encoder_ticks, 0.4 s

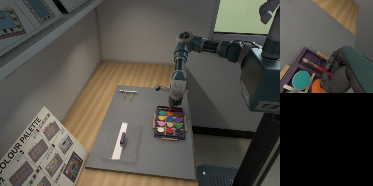R joints 89 32 -113 117 -103 98 1, 411 -107 33, 3 15 -99, -4 -99 -15, 0, tips 18 34 107, 19 53 108, 6 45 64, -10 42 57, -21 41 52. Torso joints 630. Base. Camera 475 836 798, 10 -81 -57, -99 -13 1
3057,2408,768,3375,874,3167,2054,0,18,34,107,19,53,108,6,45,64,-10,42,57,-21,41,52,630,0,0,2048

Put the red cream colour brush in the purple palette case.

3058,2408,768,3374,875,3167,2053,8,18,28,107,18,62,108,6,44,68,-10,41,59,-21,40,54,630,0,0,2048
